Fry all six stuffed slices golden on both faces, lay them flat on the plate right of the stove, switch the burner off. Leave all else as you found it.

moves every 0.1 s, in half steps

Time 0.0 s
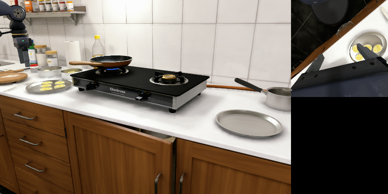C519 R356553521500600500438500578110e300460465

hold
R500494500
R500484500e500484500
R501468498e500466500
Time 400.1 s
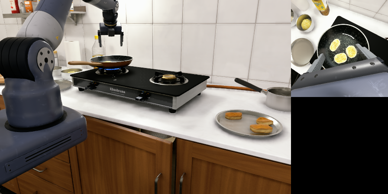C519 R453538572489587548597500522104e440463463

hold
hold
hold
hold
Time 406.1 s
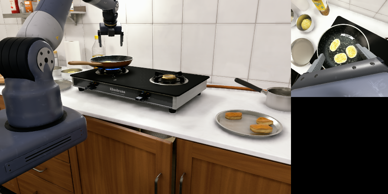C519 R453538572489587548597500522104e440463463

hold
hold
hold
hold
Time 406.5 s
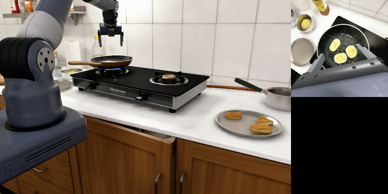C519 R453538572489587548597500522104e440463463

hold
hold
hold
hold
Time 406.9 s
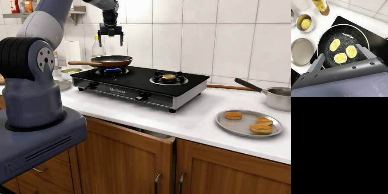C519 R453538572489587548597500522104e440463463

hold
hold
hold
hold
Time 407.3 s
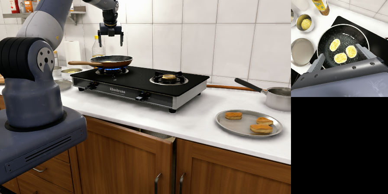C519 R453538572489587548597500522104e440463463

hold
hold
hold
hold
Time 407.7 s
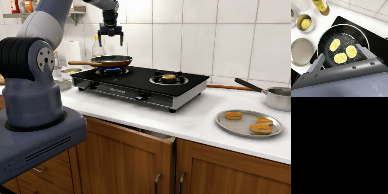C519 R453538572489587548597500522104e440463463

hold
hold
hold
hold
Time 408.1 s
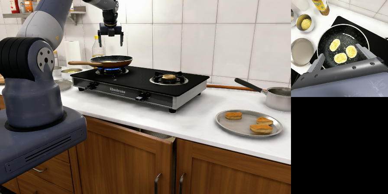C519 R453538572489587548597500522104e440463463

hold
hold
hold
hold
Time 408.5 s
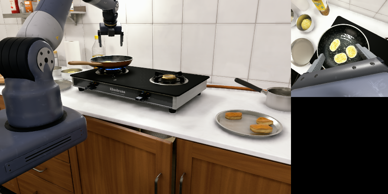C519 R453538572489587548597500522104e440463463

hold
hold
hold
hold
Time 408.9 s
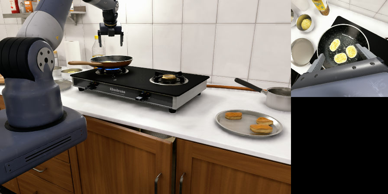C519 R453538572489587548597500522104e440463463

hold
hold
hold
hold
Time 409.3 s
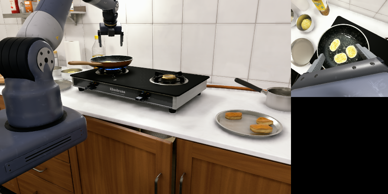C519 R453538572489587548597500522104e440463463

hold
hold
hold
hold
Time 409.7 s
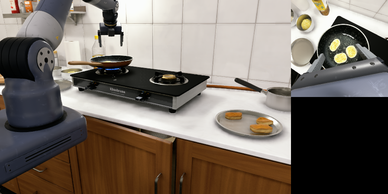C519 R453538572489587548597500522104e440463463

hold
hold
hold
hold
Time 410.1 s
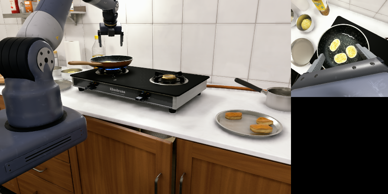C519 R453538572489587548597500522104e440463463

hold
hold
hold
hold
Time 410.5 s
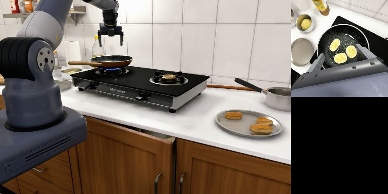C519 R453538572489587548597500522104e440463463

hold
hold
hold
hold
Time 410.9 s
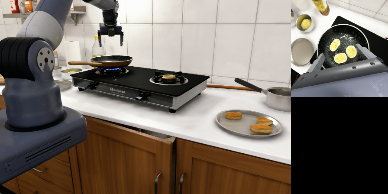C519 R453538572489587548597500522104e440463463

hold
hold
hold
hold
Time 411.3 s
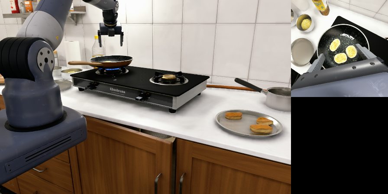C519 R453538572489587548597500522104e440463463

hold
hold
hold
hold
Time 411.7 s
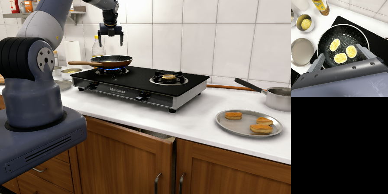C519 R453538572489587548597500522104e440463463

hold
hold
hold
hold
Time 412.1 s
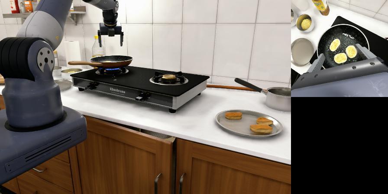C519 R453538572489587548597500522104e440463463

hold
hold
hold
hold
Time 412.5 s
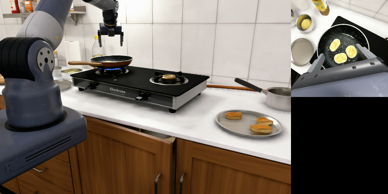C519 R453538572489587548597500522104e440463463

hold
hold
hold
hold
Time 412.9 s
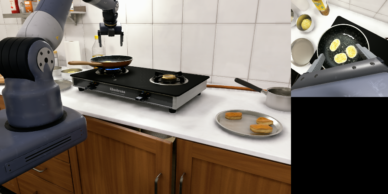C519 R453538572489587548597500522104e440463463

hold
hold
hold
hold
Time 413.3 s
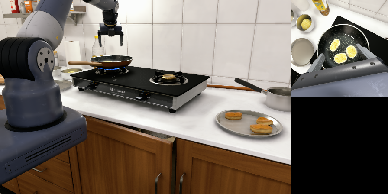C519 R453538572489587548597500522104e440463463

hold
hold
hold
hold
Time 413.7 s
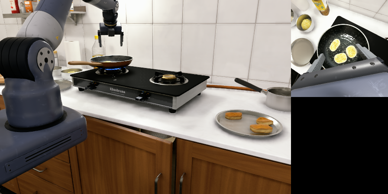C519 R453538572489587548597500522104e440463463

hold
hold
hold
hold
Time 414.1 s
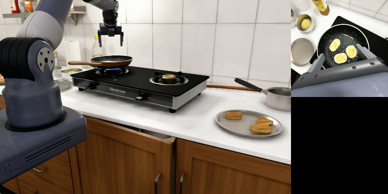C519 R453538572489587548597500522104e440463463

hold
hold
hold
hold
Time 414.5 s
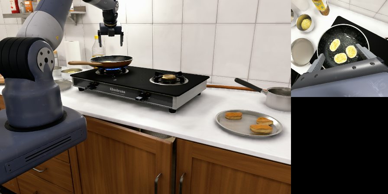C519 R453538572489587548597500522104e440463463

hold
hold
hold
hold
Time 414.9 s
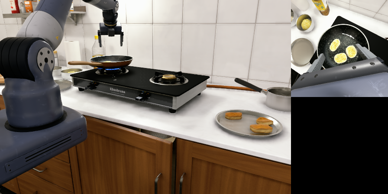C519 R453538572489587548597500522104e440463463

hold
hold
hold
hold
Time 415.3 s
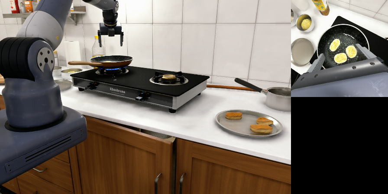C519 R453538572489587548597500522104e440463463

hold
hold
hold
hold
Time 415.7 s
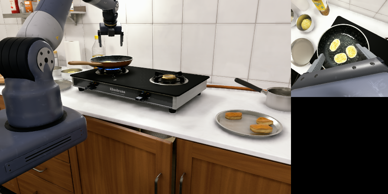C519 R453538572489587548597500522104e440463463

hold
hold
hold
hold
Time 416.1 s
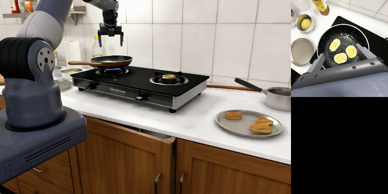C519 R453538572489587548597500522104e440463463

hold
hold
hold
hold
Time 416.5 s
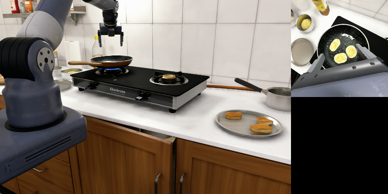C519 R453538572489587548597500522104e440463463

hold
hold
hold
hold
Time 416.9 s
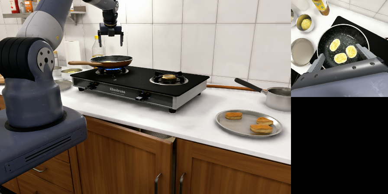C519 R453538572489587548597500522104e440463463

hold
hold
hold
hold
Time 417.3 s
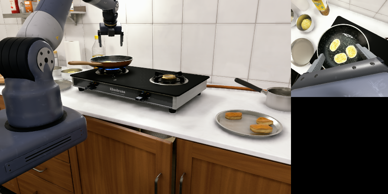C519 R453538572489587548597500522104e440463463

hold
hold
hold
hold
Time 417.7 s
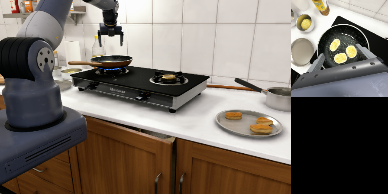C519 R453538572489587548597500522104e440463463

hold
hold
hold
hold
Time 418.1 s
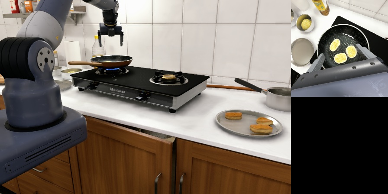C519 R453538572489587548597500522104e440463463

hold
hold
hold
hold
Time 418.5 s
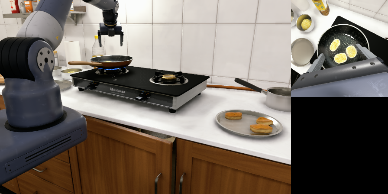C519 R453538572489587548597500522104e440463463

hold
hold
hold
hold
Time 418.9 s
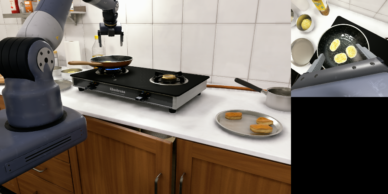C519 R453538572489587548597500522104e440463463

hold
hold
hold
hold
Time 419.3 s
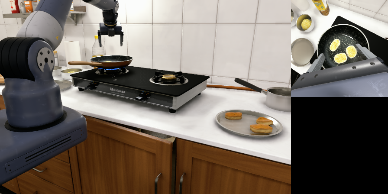C519 R453538572489587548597500522104e440463463

hold
hold
hold
hold
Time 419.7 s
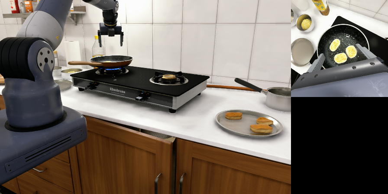C519 R453538572489587548597500522104e440463463

hold
hold
hold
hold
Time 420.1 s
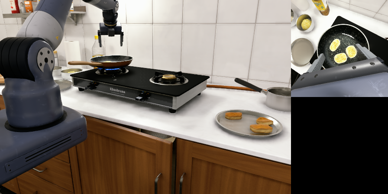C519 R453538572489587548597500522104e440463463

hold
hold
hold
hold
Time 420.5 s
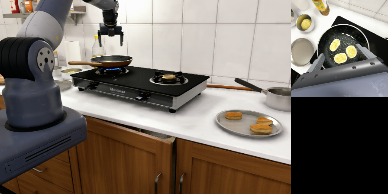C519 R453538572489587548597500522104e440463463

hold
hold
hold
hold
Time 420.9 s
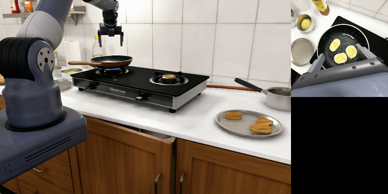C519 R453538572489587548597500522104e440463463

hold
hold
hold
hold
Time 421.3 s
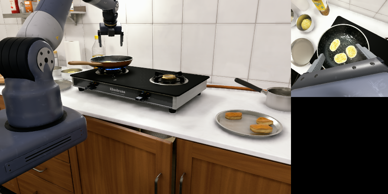C519 R453538572489587548597500522104e440463463

hold
hold
hold
hold
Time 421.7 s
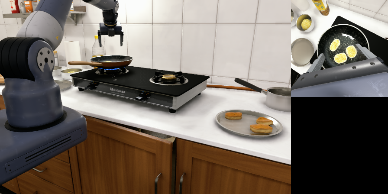C519 R453538572489587548597500522104e440463463

hold
hold
hold
hold
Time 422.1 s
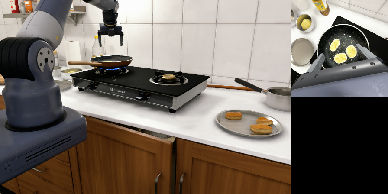C519 R453538572489587548597500522104e440463463

hold
hold
hold
hold
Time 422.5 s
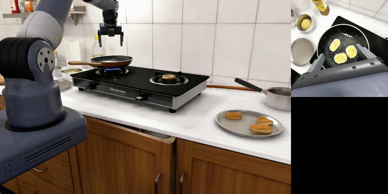C519 R453538572489587548597500522104e440463463

hold
hold
hold
hold
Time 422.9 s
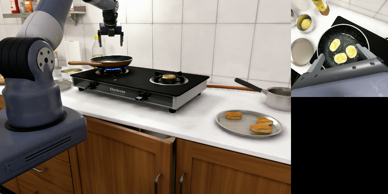C519 R453538572489587548597500522104e440463463

hold
hold
hold
hold
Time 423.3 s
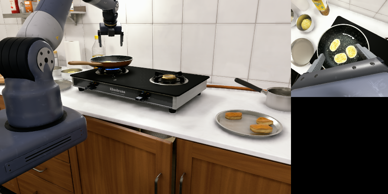C519 R453538572489587548597500522104e440463463

hold
hold
hold
hold
